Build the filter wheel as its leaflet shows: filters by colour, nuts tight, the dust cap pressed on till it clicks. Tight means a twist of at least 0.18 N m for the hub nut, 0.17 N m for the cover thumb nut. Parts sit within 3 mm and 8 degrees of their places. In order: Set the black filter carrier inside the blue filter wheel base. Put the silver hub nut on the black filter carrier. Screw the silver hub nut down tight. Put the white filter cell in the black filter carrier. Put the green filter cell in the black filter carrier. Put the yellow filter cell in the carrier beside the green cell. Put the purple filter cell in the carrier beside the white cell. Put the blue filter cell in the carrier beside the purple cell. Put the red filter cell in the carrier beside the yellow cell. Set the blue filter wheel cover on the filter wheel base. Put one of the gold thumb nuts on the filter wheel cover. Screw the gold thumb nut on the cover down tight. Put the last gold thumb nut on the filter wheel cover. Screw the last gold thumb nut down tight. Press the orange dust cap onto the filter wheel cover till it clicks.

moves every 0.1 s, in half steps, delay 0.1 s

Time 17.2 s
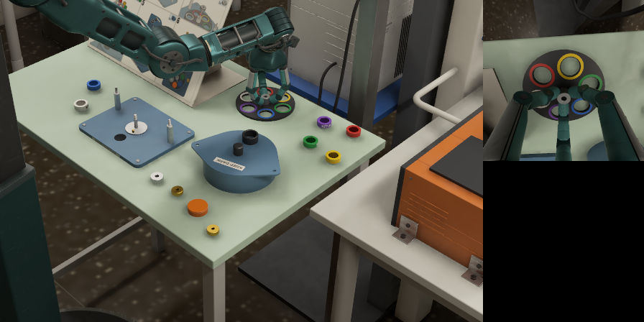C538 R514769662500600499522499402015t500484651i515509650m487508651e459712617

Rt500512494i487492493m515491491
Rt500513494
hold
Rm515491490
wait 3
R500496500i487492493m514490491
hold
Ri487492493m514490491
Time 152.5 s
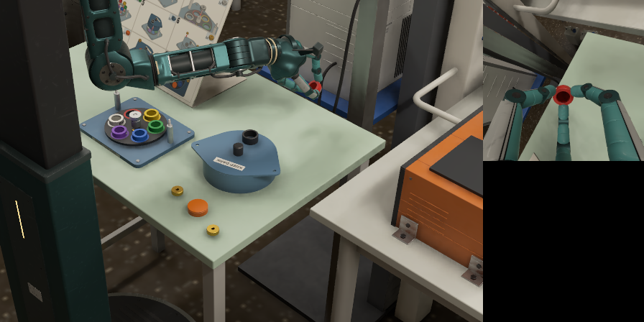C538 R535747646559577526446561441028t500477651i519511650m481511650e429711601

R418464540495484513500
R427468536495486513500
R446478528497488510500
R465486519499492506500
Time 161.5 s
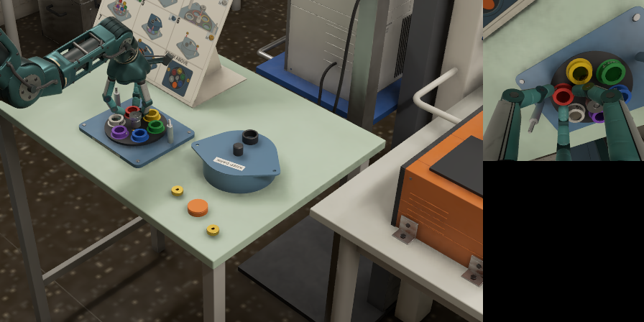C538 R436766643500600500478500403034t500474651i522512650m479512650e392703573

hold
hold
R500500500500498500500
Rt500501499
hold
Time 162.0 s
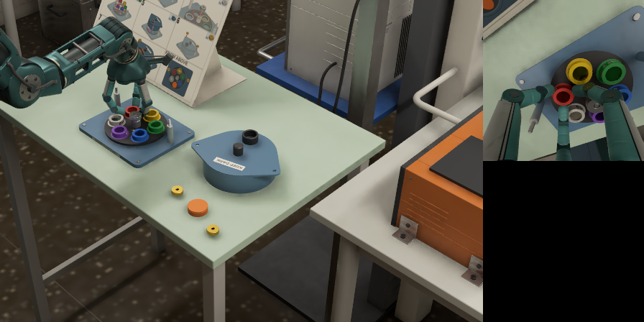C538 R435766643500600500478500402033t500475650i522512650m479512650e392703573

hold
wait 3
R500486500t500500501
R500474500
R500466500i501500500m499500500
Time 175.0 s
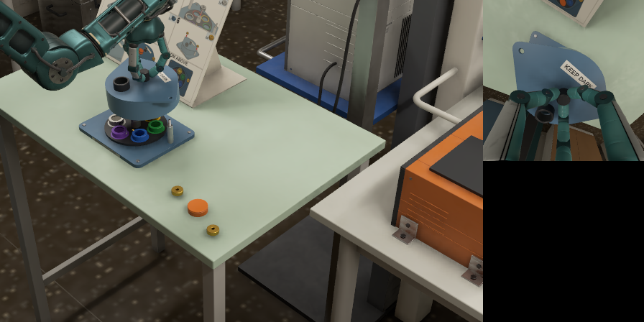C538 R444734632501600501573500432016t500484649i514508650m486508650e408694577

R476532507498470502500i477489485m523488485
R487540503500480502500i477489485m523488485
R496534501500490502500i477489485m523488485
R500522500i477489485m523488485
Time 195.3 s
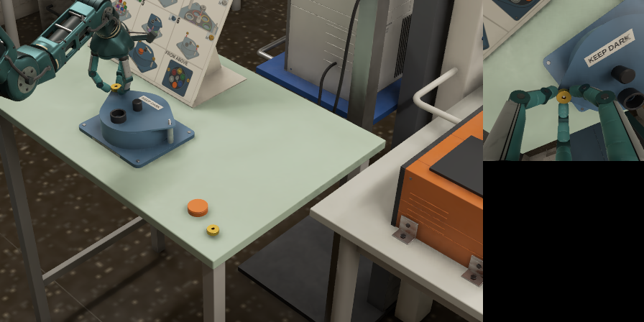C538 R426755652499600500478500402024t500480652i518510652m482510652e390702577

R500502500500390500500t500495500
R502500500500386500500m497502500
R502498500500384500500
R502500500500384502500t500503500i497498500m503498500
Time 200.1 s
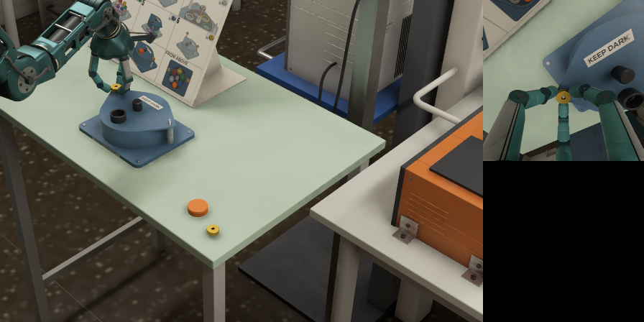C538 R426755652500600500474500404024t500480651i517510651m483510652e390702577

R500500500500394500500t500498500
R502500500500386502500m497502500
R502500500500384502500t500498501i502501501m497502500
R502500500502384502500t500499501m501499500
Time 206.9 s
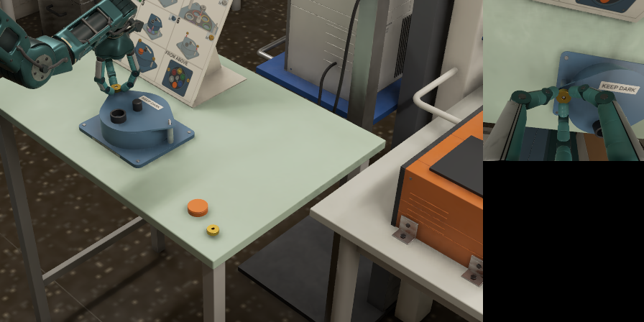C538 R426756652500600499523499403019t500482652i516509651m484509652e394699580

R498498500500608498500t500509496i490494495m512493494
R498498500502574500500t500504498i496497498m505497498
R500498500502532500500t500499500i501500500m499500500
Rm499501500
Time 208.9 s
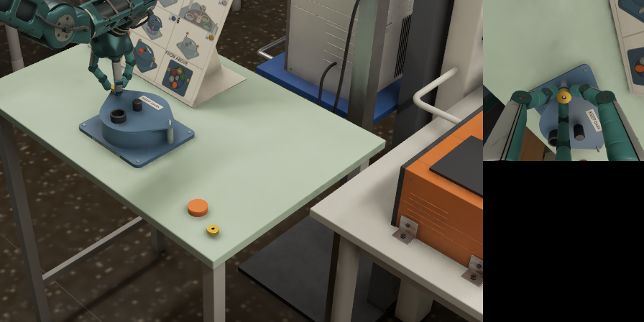C538 R426755652500600500596500471022t500482653i517510652m483510652e405686594

R500500498500608500500
R500498498500616500500t500506498i495497498m507496497
R500500500500616500500t500507496i494496497m508495496
R500500500500616498500t500508496
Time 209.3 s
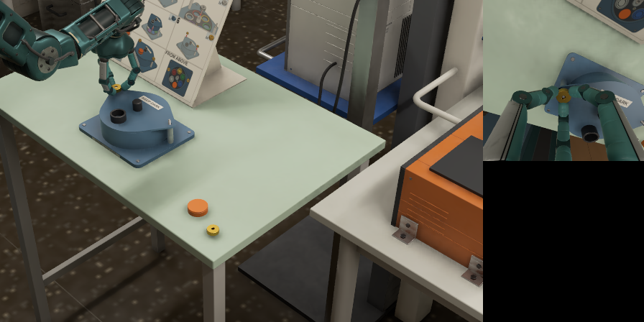C538 R426755652499600499546499411020t500482653i516509652m484509652e397697582

R500500500500614498500t500508496i493496497
R498500500500612498500m509495496
R498498500502584498500t500504498i497498498m504497498
R500500500502540498500t500499500i501500500m499500500
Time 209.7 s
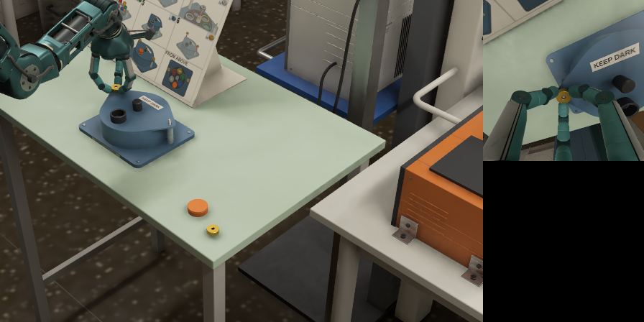C538 R426755652500600500474500403020t500482652i516509652m484509652e389702577

R500500500
Rt500498500i501501500m499501500
R498500500498472500500t500498500i502501500m498501500
R498500500498430500500t500497500i503502500m497502500
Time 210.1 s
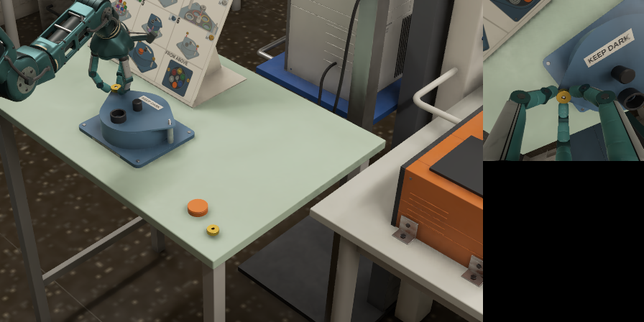C538 R426755652500600500476500403024t500480652i518510652m482510652e389702577

R500500500500398502500t500495500i505503500m496503500
R502500500502386502500t500495500
R502500500502384502500i502501501
R502500500500384502500
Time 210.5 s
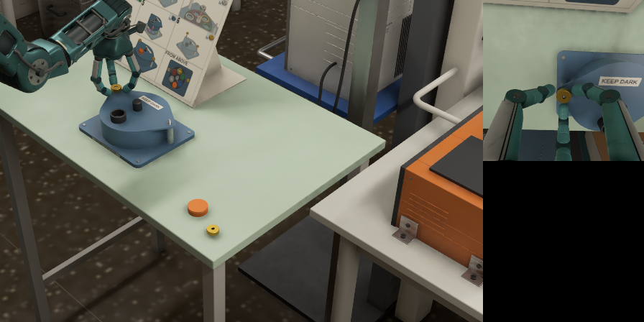C538 R426756651500600500551499414034t500474652i522513652m478513652e397697582

R502498500500384500500t500505500i497498501m504498500
R500498500500384502500t500505500i496498500
R498498500500410502500t500505500i495497500m504498500
R500498502500454502500t500505500i495497500m504498500
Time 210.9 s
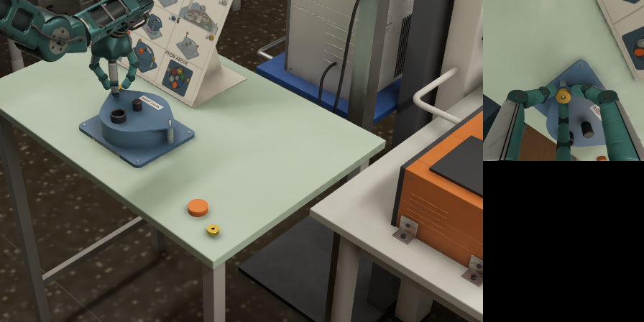C538 R426755652500600500597500474026t500479652i519511653m482511652e405685594

R500500500t500502499i497498499m503498499
R500498500500500500500t500508497i490494495m510494495
R500500498500526500500t500509495i488493493m513493493
R500500500500570500500t500507497i491495495m510494495
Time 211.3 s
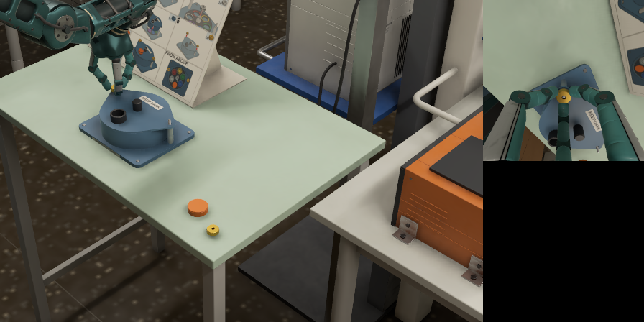C538 R426756652500600500596500474020t500482652i516509652m484509652e406685594

R500498500500604500500
R500498498500616500500t500508497i490494495m511493495
R500498498500616498500t500510496i487493493m514492493
R500498500500616498500t500511495i486492492m515491492
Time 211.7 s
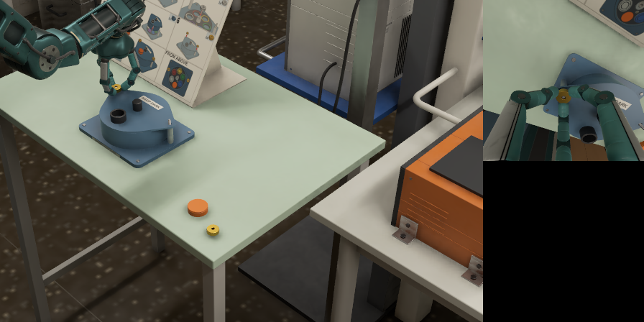C538 R426756652500600499550499413019t500482652i516509652m484509652e397697582

R500498500500614498500i485491492
R498498498500612498500i486492492
R498498500502590498500t500506497i492495496m508495496
R498498500502548498500t500501500i499500500m501500500
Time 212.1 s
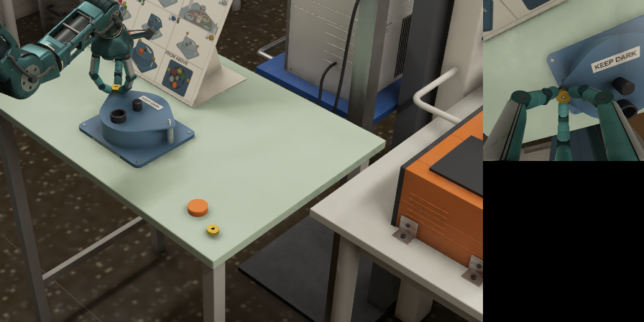C538 R426756652500600500476500403019t500482652i516509652m484509652e389702577

Rt500499500i501500500m499500500
R500500500498502500500t500498500i501501500m499501500
R500500500498480500500t500498499i501501499m498501499
R498500500498438500500t500498500i502501500
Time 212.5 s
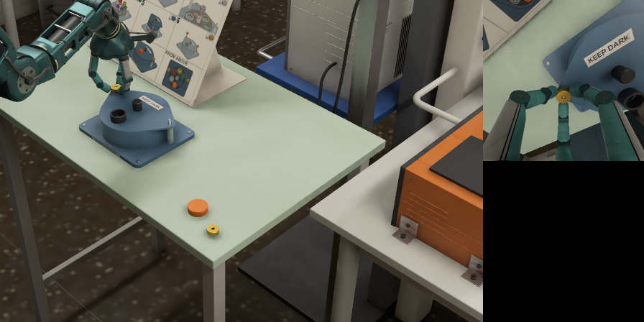C538 R426755652500600500474500403024t500480652i518510652m482510652e389702577

R500500498500404500500t500495500i505503500m496502500
R502500498500388502500m496502501
R502500500500384502500t500496501
R502500502502384502500
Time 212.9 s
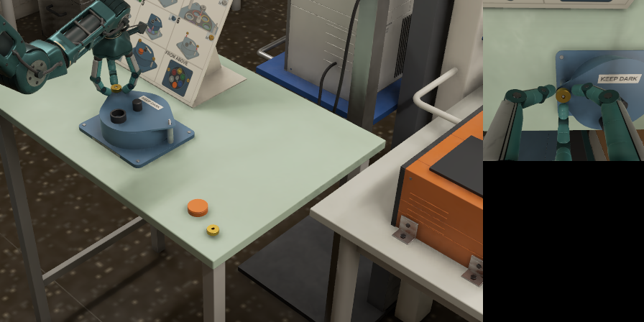C538 R426755651501600499547499412033t500475652i522513652m479512652e396697582

R500500502502384502500t500503500i497498500m504498500
R500500500500384502500t500510500i491495500m509495500
R500498500500402502500t500512500i490494500m509495500
R500500500500444502500t500505500i494497500m505497500
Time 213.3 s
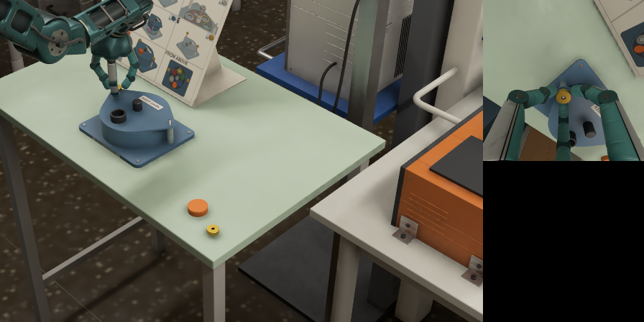C538 R426756652500600500596500471021t500482653i517510653m483510653e405686593

R500502500t500502498i497498498m505497497
Rt500511494i487492492m516491491
R500504500500518500500t500518490i478488486m524486485
R502502500500562498500t500521488i474485482m527484481
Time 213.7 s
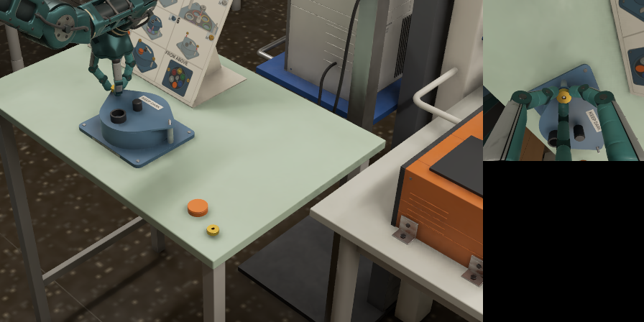C538 R426756652499600500597500476019t500483652i516509652m485509652e406685594

R500502500500598498500t500522487i473485481m528484480
R500500500500614500500m528484480
R500500500500618500500t500522488
R500500498500618500500
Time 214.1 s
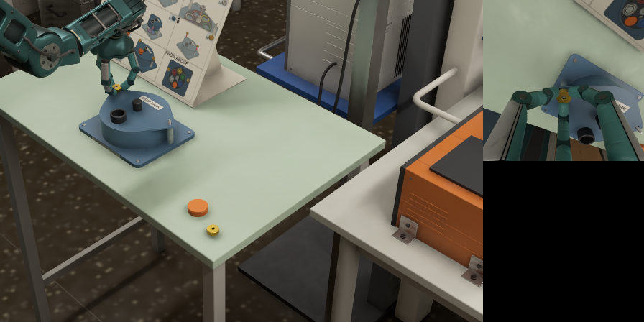C538 R426756652500600499554499416018t500483652i515509652m485509652e398696583

R500500498502618498500
R500500498502614498500
R500500500500598498500t500515492i482490489m519489488
R500498500500558498500t500504498i495497498m505497498
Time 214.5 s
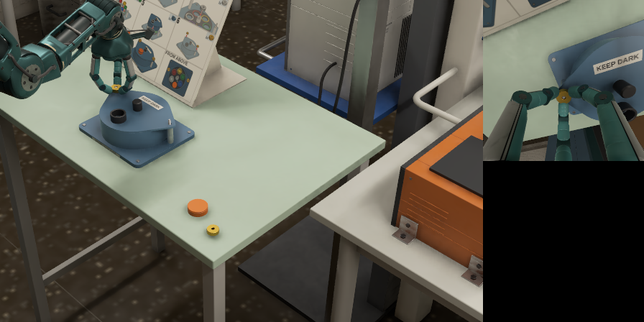C538 R426756652499600499479499402018t500483652i515509652m485509652e390702577

Rt500499500i501500500m499500500
Rt500499500m499501500
R500498500500488500500t500498500i501501500m499501500
R498498498500448500500t500498500i502501500m499501500
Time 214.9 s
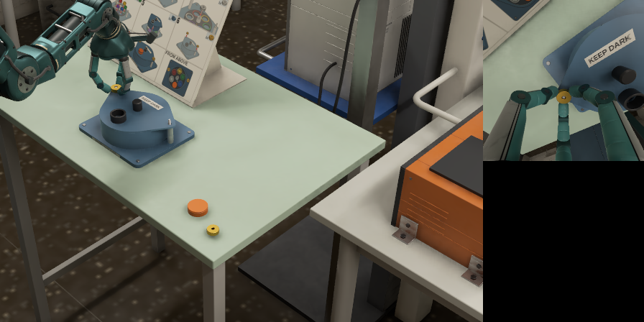C538 R426756652500600500473500404023t500481652i517510652m483510653e389702577

R500498498500410500500t500494500i505503500m494503500
R502500500500390500500t500494500i505503500
R502500502502384500500t500495500
R502498502502384500500t500498500
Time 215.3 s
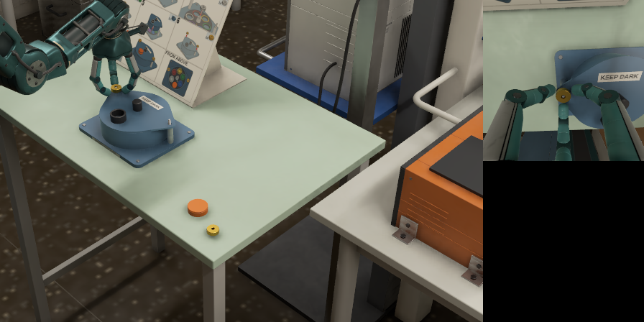C538 R425756651500600499543499410035t500474652i522513652m478513653e396698581

R502498500500384502500t500503500i497498500m504498500
R502498500500384502500t500510500i492495500m509495500
R500500500500396502500t500512500i490494500m511494500
R500500500500436502500t500503499i496498499m505497498
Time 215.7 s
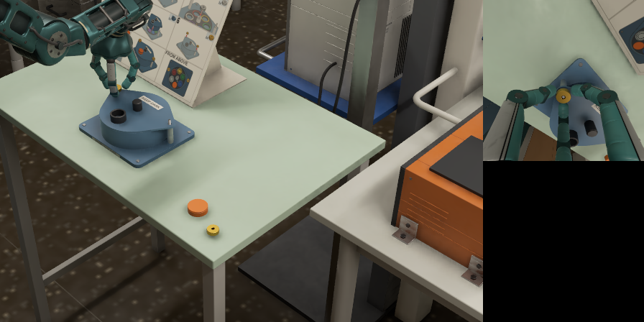C538 R426756652500600500595500469022t500481653i517510653m483510653e405686593

R500502500500476500500t500509495i487493493m514492492
Rt500516490i478487485m523487484
Rt500517491i477487485m523487485
Rt500517491i477487485m523487485
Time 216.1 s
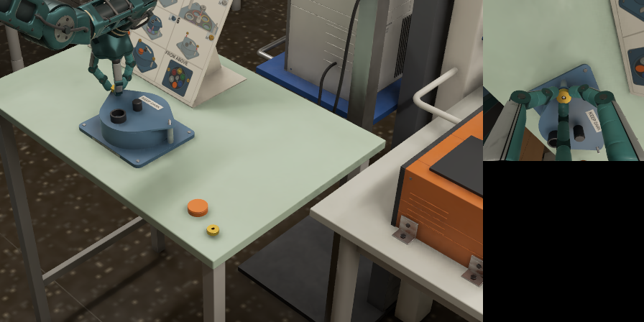C538 R426756651500600500598500479018t500483651i516509651m485509652e406684595

Rt500517491i476486484m524486484
R500500500500510500500t500518491
R500500500500550500500t500518490i475486483m525486483
R500500500500592500500t500519490
R500500500500614500500m526485482
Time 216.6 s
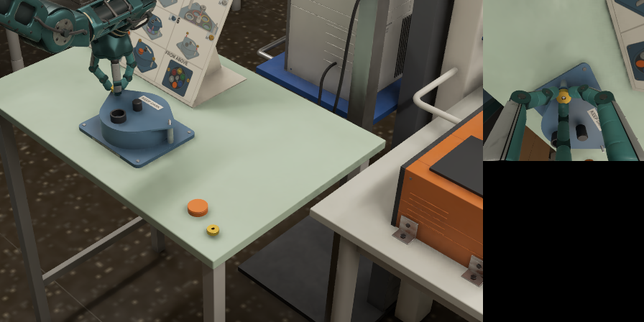C538 R426756651500600500590500457018t500483651i515509651m485509652e403690589

R500500500500616500500t500520489i474485482
R500500500500616498500
R500500500500616498500
R500500500500614500500
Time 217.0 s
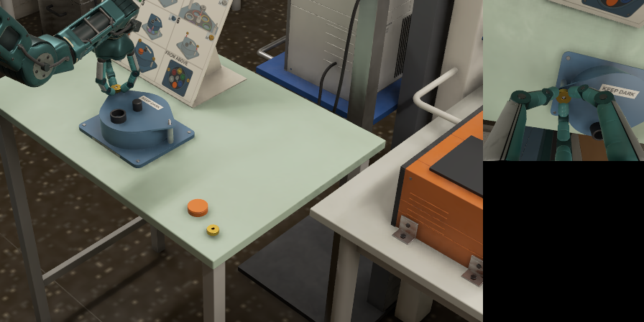C538 R426756652500600499529499404018t500483651i515509651m485509652e393700579

R500498500502604500500t500515492i480488487m521488487
R500498500502566498500t500505498i493496497m508496497
R500498500500526498500t500499500i501500500m499500500
R500496500t500499500
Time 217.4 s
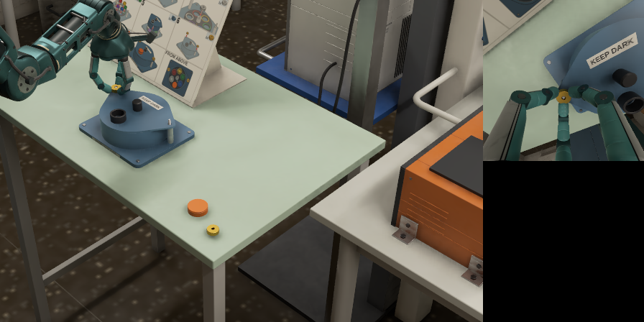C538 R426756652500600500471500404020t500482651i516509652m484509652e389702577

R500498500500494500500t500499499i501501499m499501499
R498498500500458500500t500498499i501501499m499501499
R498500500500422500500t500495500i504502500m496502499
R500500500500402500500t500494501i505503501m495503500
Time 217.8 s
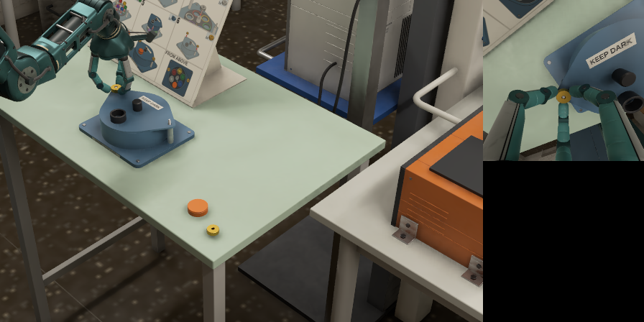C538 R426755652500600500489500401025t500479651i518510651m482510652e391701578

R502500500500396502500t500496501m496502501
R502500500500396502500t500498501
R502500500500396502500t500501501i498499501m501499501
R500500500500396500500t500507500i493496500m507496500
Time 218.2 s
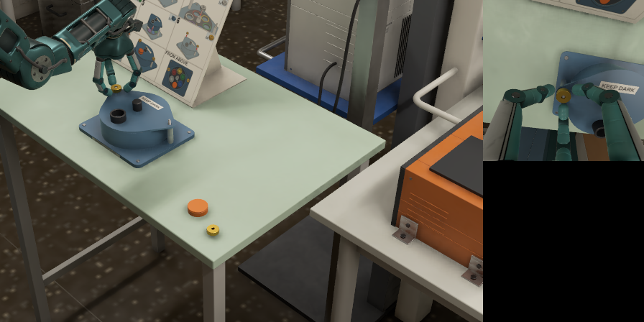C538 R426756651500600499559500419035t500474652i522513652m478513652e399695585

R500498500502404500500t500512500i490494500m510494500
R500500500502438502500t500504499i495497498m505497498
R500502500500476502500t500509496i487492493m513492493
Rt500516490i478487485m522487485
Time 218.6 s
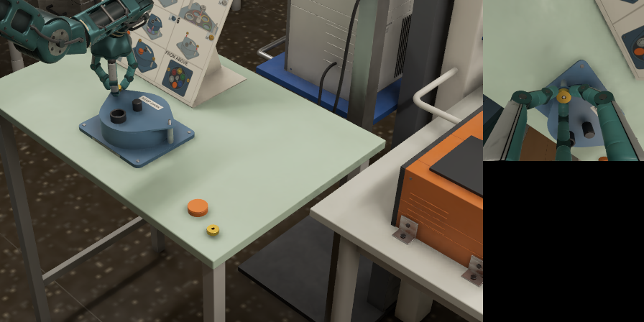C538 R426755652500600501592500461022t500481653i517510653m483510653e404688591

R500500500498508500500t500515492i480489488m519489488
R500500500500538500500m519489489
R500500500500572500500
R500500500500590500500t500516492i478487486m522488486
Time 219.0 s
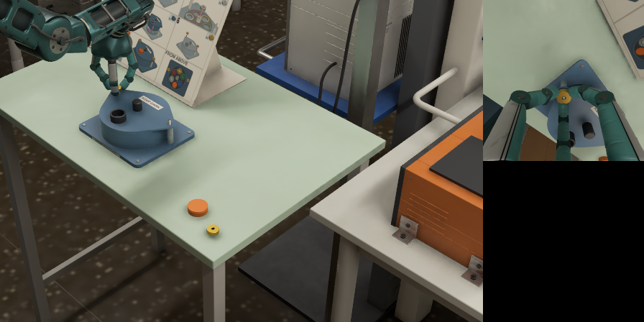C538 R426756652500600500585500447019t500483651i515509651m485509651e402692588

R500498500500594500500t500514493i481489489m519489489
R500500500500596498500t500516492i479488487m521488487
R500500500500590498500t500518490i476486484m524486484
R498498500502558500500t500521489i474485482m527485482
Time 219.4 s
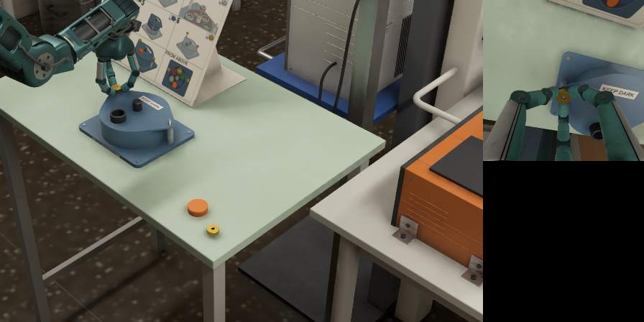C538 R426756652500600499534499406018t500483651i515509651m485509651e394699580

Rt500518490i477487485m524486484
R500500502500504500500t500520489i474485482m526485482
hold
hold
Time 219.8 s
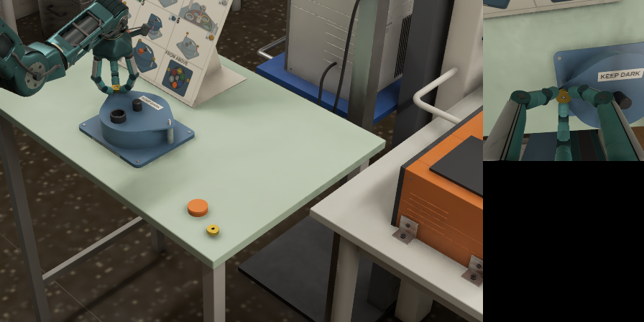C538 R426756652499600500517500402018t500483651i515509651m485509651e393700579

R500500500500516500500
R500500500500528500500
R500498500500522500500
R500498500500510500500
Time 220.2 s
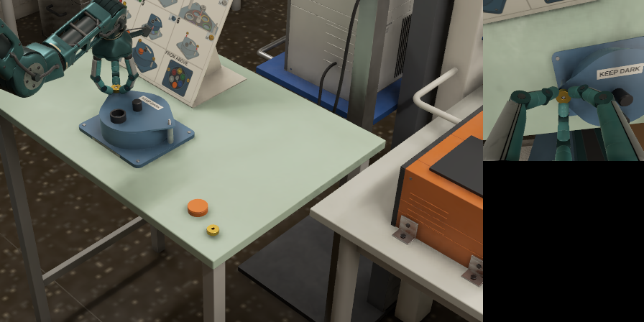C538 R426756652500600500506500400018t500483651i515509651m485509651e392701578

hold
hold
Rt500511495i486492492m514492492
Rt500500499i499500500m501500500
R500496500t500499500i501500500m499500500
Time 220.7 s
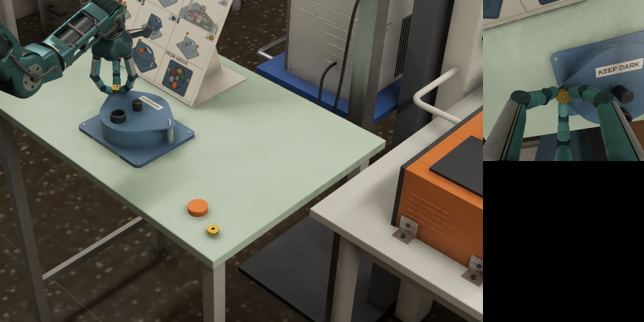C538 R426756652500600500505500400020t500482651i516509652m484509652e392701578

R500496500500496500500t500499500i501501500m499501500
R498498500500468500500t500499500i501501500m499501500
R500500500500436500500t500498499i502501499m499501499
R500500500500420500500t500494500i504503500m496502500
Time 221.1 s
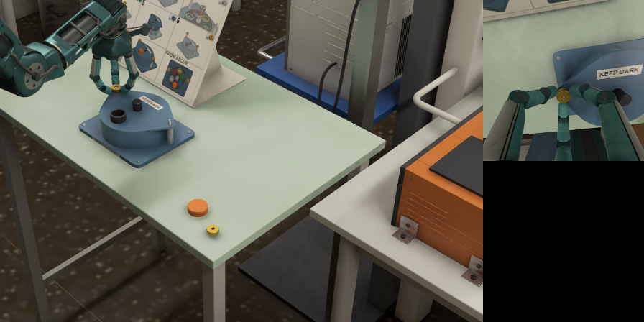C538 R426755652500600500527500404024t500480651i518510652m482510652e394699580

R502500500500416500500t500501501i499499500m502499500
R500500500500416500500t500508501i495497501
R500500500500420502500t500510501i492495501m508496501
R500502500500450502500t500504498i493496497m507496497
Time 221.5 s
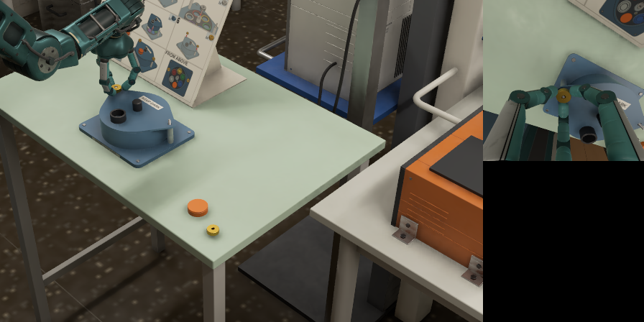C538 R426755652500600500577500436021t500482653i517510653m483510653e401693587

Rt500511493i483490489m518490490
R500504498500498500500t500518488i475485481m527485481
R500502500500506500500i474485482
R500500500500544500500t500519489i474485482m527484481
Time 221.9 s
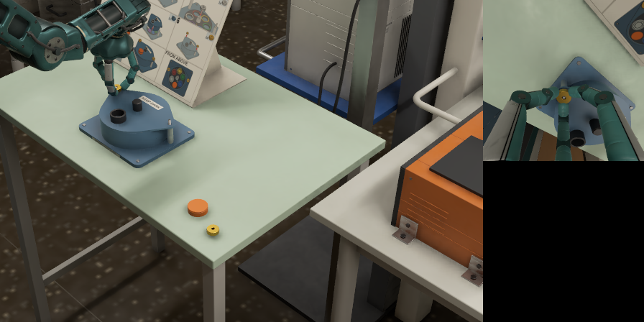C538 R426756652500600500581500441018t500483651i515509652m484509652e402692588

R500500498500584500500
R500500498500604500500i474485482
R500500500500600498500
R500500502500566498500
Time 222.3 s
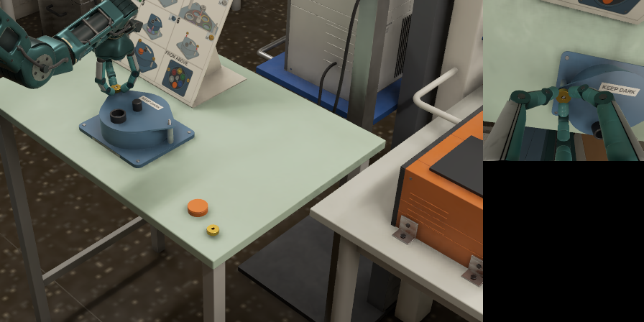C538 R426756651500600499529499404018t500482651i515509651m485508651e395699580

R500500502502528500500
hold
hold
R500500502500514498500
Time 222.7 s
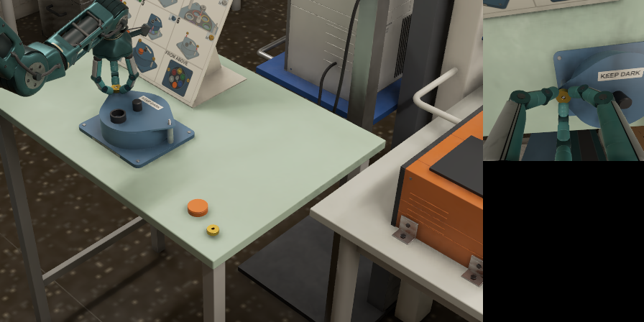C538 R426756651499600500517500401018t500482651i515509651m485508651e393700579

R500500502500526498500
R500498502500522500500
hold
hold
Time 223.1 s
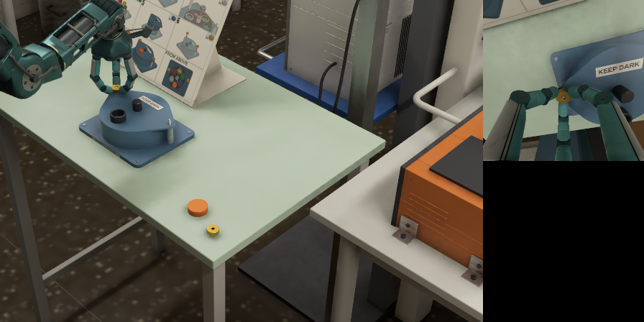C538 R426756651500600500505500400018t500482651i515509651m485508651e392701578

R500500500t500515492i480488487m520488487
Rt500505498i493496497m507496497
Rt500499500i501500500m499500500
R500500500t500499500
Rt500498500i501501500m499501500
Rt500498500i501501500m499501500
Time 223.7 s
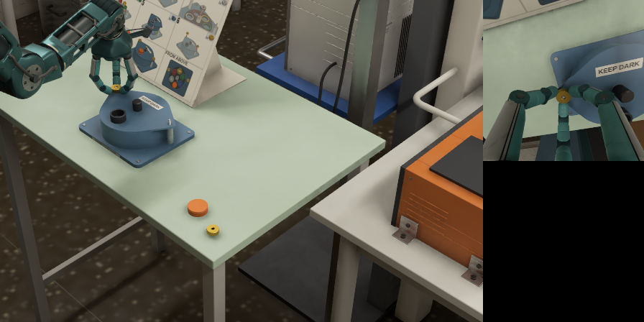C538 R426756652500600500504500400023t500480651i517510652m483510652e392701578

Rt500496500i503502500m497502500
Rm497502499
Rt500498500i503502500m496502500
Rt500499500
Rt500498501i502501501m498501501
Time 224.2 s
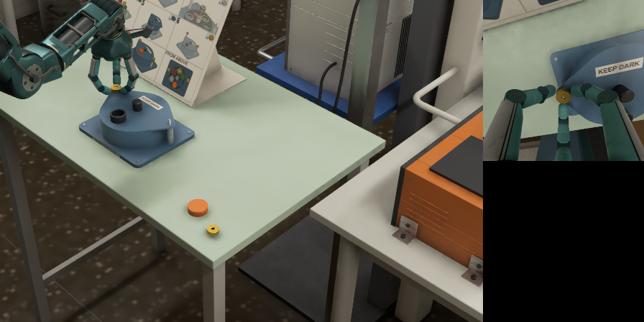C538 R426756651500600500504500400030t500476651i520512652m480512652e392701578

R500496500
R500480498i502501500
R501464496503500497500t500499500i502501500m499501500
R507456485510500490500t500499500
